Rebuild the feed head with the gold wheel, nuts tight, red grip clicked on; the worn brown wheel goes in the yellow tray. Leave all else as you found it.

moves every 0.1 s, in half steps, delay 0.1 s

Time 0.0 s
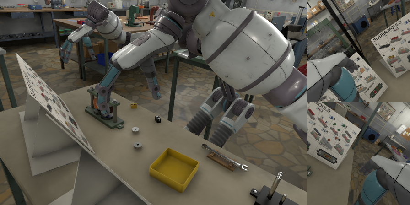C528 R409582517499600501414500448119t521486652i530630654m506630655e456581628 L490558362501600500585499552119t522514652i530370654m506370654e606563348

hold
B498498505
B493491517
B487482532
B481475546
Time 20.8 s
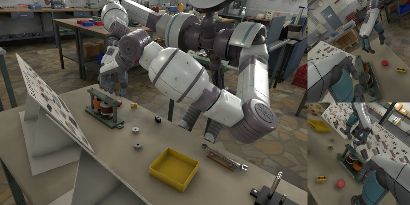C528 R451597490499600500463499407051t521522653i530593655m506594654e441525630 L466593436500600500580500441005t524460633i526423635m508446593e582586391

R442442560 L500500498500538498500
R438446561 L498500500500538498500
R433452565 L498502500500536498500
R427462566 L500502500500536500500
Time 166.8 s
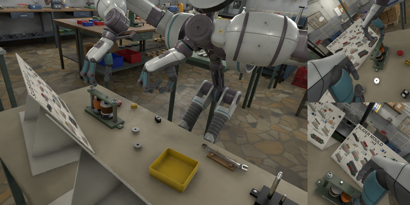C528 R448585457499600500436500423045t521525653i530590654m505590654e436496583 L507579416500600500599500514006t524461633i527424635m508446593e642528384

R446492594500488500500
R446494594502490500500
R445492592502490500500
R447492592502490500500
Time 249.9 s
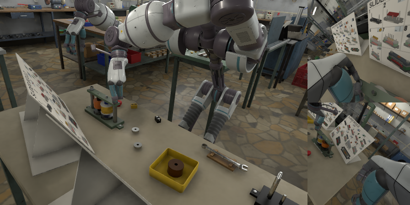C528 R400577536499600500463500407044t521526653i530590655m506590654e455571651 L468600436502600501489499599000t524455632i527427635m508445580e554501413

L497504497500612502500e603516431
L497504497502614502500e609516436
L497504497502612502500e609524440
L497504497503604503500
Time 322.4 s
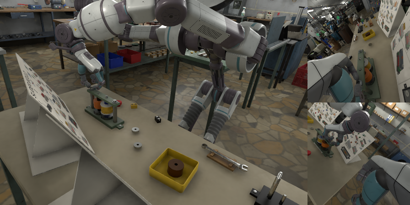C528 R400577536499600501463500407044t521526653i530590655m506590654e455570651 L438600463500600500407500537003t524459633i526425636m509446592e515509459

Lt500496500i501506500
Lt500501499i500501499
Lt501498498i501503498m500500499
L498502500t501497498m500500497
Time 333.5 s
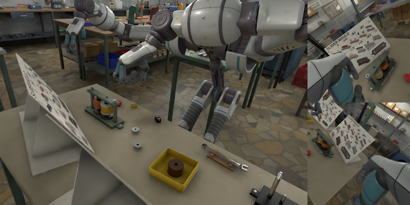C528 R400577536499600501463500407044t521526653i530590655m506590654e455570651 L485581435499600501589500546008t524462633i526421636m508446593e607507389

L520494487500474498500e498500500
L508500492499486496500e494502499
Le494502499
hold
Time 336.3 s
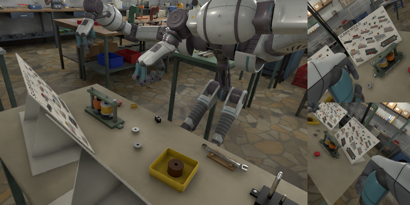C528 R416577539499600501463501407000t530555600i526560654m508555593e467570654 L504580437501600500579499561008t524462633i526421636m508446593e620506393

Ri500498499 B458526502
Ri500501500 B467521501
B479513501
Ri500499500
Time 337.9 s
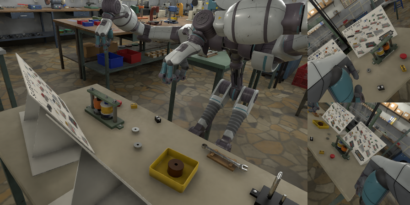C528 R436577543499600501464500407000t530554600i526559653m508555593e489570660 L525580442500600500579500562009t524462633i526421636m508446593e644506400

R498502457500502500500 L525506466500498500500
R497502433500504500500 L539510448502496500500e561520488
R497504413500504500500 L554514432502494500500e578520491
R496504400500504502500 L565514424502494498500
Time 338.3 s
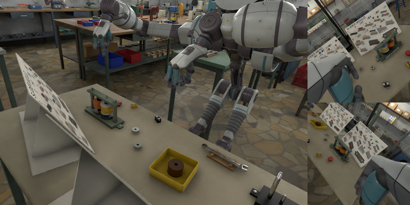C528 R435578533500600501462501407000t530554600i526559654m508555593e485561658 L531581434501600501577499563009t524463633i526420636m508446593e651509398

R495504397498506502500 L566514419502494498500
R493504395 L565514417502494500500e592536498
R493506395498504500500e468392421 L564516420500494500500e589534502
R493506395498506500500 L564514420500494498500e585534505
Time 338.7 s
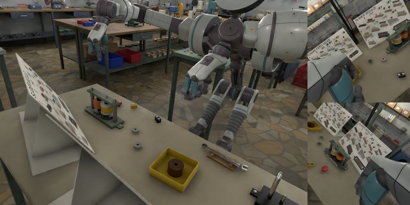C528 R434579508499600502459501409000t530554600i526559654m508555593e476529641 L547585415501600502574498567009t524463633i526420636m508446593e676517397

R493512395498506500500 L564516420502492498500e581542506
R493518397498504502500 L564514420502492500500e579556507
R495536417498504502500 L564522422500494500500
R497556443 L563532424500494498500
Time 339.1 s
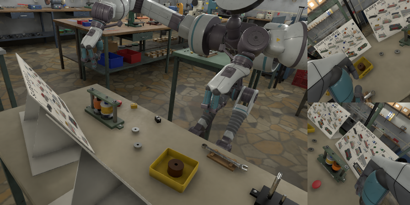C528 R433584487499600502456502410000t530554600i526559654m508555593e471514621 L561588398502600503571497571009t524463633i526420636m508446593e693528398

R498556474 L550552439
R496542493 L533574458500496500500
R498522500 L519586475e517530502
R498508500 L508584490
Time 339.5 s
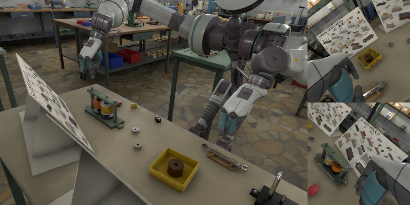C528 R432593483499600501456501410000t530554600i526559654m508555593e469514616 L569603388502600504569496573009t524463633i526420636m508446593e701536400

R500500500 L503566497
L502544500
L500520500
hold
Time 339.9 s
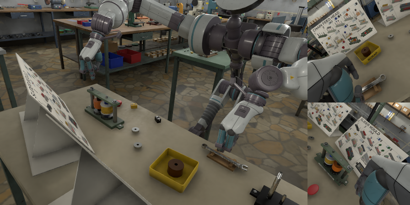C528 R433593483499600501456500410000t530554600i526559654m508555593e469514617 L570613388502600503569496573009t524463633i526420636m508446593e701540399

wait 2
L500500500
L500504500
L500512500500498498500
L502522500
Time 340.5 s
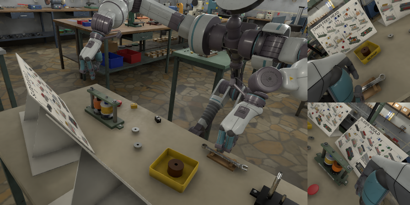C528 R433593483499600501456500410000t530554600i526559654m508555593e469514617 L570614388502600503569496573009t524463633i526420636m508446593e700540399

L502536502500496500500
L504546501500494500500e495506497
L502546502
L500538500
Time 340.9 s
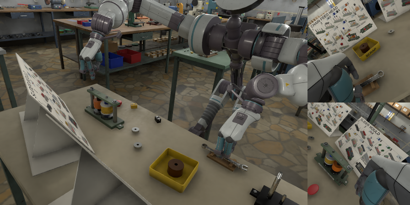C528 R433593483499600501456500410000t530554600i526559654m508555593e469514617 L570622388503600503566496575009t524463633i526420636m508446593e699542398

L500530500
L500518500
hold
hold
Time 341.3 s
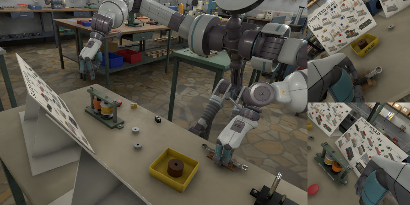C528 R433593483499600501456500410000t530554600i526559654m508555593e469514617 L570626388503600503566496575009t524463633i526421635m508446593e698543398

hold
Lt500498500i500502500
Lt500495500i500504500
hold
Li500504501
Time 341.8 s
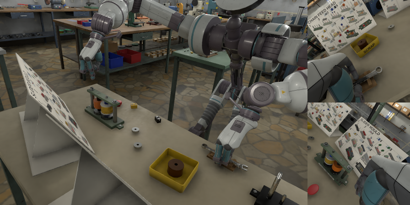C528 R432593483499600501456500410000t530554600i526559654m508555593e469514617 L570627388503600503566496575005t524460633i526422635m508446593e698543398

Lt500498500i500504501
Lt500498500i500504501
Lt500497500i500505500
Lt500501500i500501500
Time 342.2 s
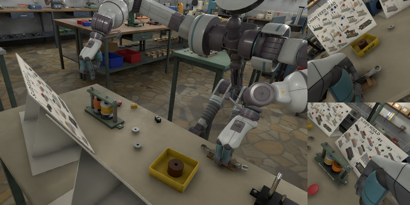C528 R432593483499600501456500410000t530554600i526559654m508555593e469514617 L570626388503600503566496575001t524458633i527426635m508446593e698543398

Lt501497498i501503498m500500498
Lt501493496i501506497m500501496
Lt501491496i501508496
Lt501493497m500500496
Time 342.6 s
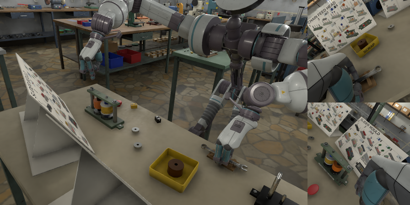C528 R432593483499600501456500410000t530554600i526559654m508555593e469514617 L570627388503600503566496575000t524456632i527427634m508446590e698544398

Lt501493497i501508497m500500496
Lm500500496
Lm500500496
L500498500t502493497m500500496
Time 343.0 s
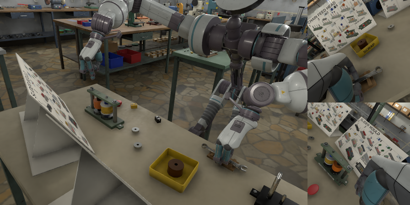C528 R432593483499600501456500410000t530554600i526559654m508555593e469514617 L570627388503600503566496575000t524456632i527427634m508447585e698544398

L500492500
L500484500t502492497i502509496m500500497
L500478502
L500470502m500499498
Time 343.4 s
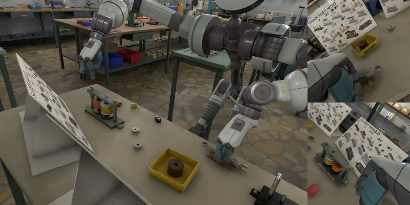C528 R432593483499600501456500410000t530554600i526559654m508555593e469514617 L570625388503600503566496575000t524456632i527428635m508446581e699543398

L500468500
L500474500m500498498
L500484500
hold
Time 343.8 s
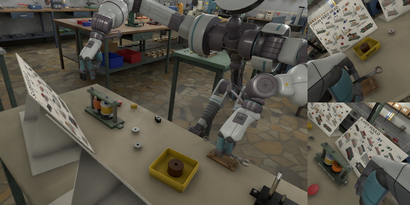C528 R432593483499600501456500410000t530554600i526559654m508555593e469514617 L570619388503600503566496575000t524456632i528428635m508445579e700542399

hold
L500500500
hold
L500494500
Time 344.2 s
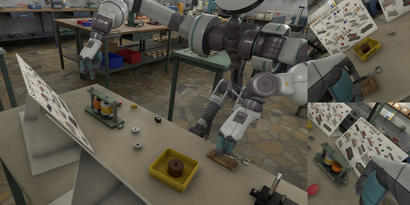C528 R432593483499600501456500410000t530554600i526559654m508555593e469514617 L570618388503600503566496575000t524456632i528428635m508444579e700542399

L500484500
R499498504 L500468500e505484503
R499494513 L500442500e505476505
R498490525498498500500 L498416500e510472506
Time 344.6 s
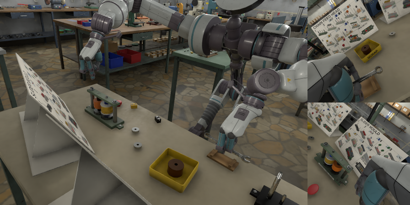C528 R432592484499600501456500410000t530554600i526559654m508555593e469514618 L570612388503600503566496575000t524456632i528428635m508444579e701539399

R493490543493490504500 L497400503e503470505
R487492552487482505500 L488398511500502500500e493462504
R480498548483476506500 L463410527500506500500
R478508538481474506500 L440434542502508500500
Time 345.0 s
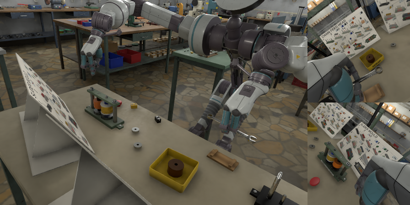C528 R430590492496600494464493407000t530554600i526559654m508555593e471522628 L568593389502600503567497574000t524456632i528428635m508444578e701534400

R476514528479472505500 L422464553502512500500
R474516522478472503500 L413490559500512500500e412464481
R476516520478472503500 L412502563500512500500e406468482
R476516520478472503500 L412502565500514500500e404476485
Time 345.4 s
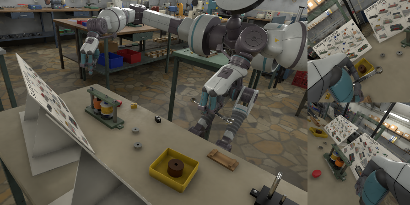C528 R425593498495598478485478404000t530554600i526559654m508555593e473535639 L551587401502600503573496568000t524456632i528428635m508444578e686526397

R477516517478470501500 L412502565500514502500e405482489
R477518516477472499500 L412502563500514502500e404482493
R477516516479474499500 L411504561500512502500e405484497
R480514513484478500500 L412504563500512502500e403490499
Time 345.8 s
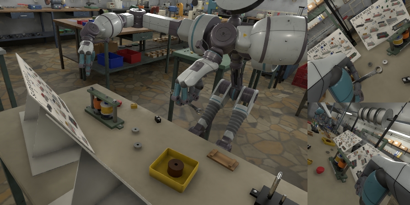C528 R420596501502592461507461408000t530554600i526559654m508555593e474543641 L530587416503600503580496560000t524456632i528428635m508444578e659520394

R487510507487484499500 L412502563501514504500e403490506
R493504504492492500500 L412500563501514504500e406490509
R497502503 L414504563500514502500e406496511
L414504565500512502500e405498515
